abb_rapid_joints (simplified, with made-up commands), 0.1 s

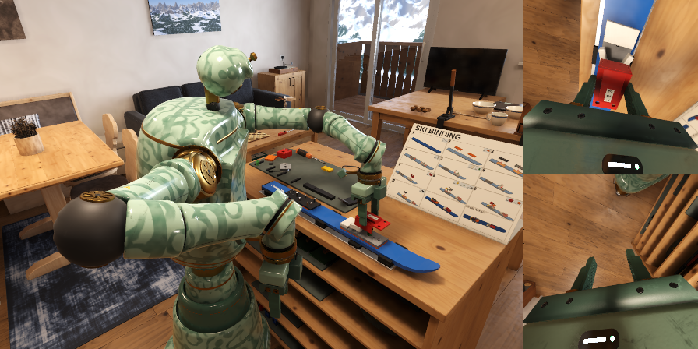R joints 32 108 -32 143 119 -86 79, 281 -372 129, 0 0 -100, 17 98 0, 54. L joints 97 9 -93 79 115 -97 55, 529 -15 100, 8 -9 -99, 70 72 -1, 49. Torso joints 298. Base. Camera 321 -848 653, -12 89 -44, 99 11 -4
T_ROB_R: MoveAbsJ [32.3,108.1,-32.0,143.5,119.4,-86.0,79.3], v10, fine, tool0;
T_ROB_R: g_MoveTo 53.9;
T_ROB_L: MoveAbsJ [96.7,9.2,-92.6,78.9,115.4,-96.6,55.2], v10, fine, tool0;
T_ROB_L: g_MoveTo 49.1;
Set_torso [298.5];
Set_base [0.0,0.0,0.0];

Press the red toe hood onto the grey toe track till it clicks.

T_ROB_R: MoveAbsJ [32.1,107.9,-31.7,143.4,119.5,-86.3,79.5], v20, fine, tool0;
T_ROB_L: MoveAbsJ [96.3,9.2,-92.5,78.1,115.3,-96.5,54.6], v40, fine, tool0;
T_ROB_L: g_MoveTo 39.1;
Set_base [-0.2,0.0,0.0];
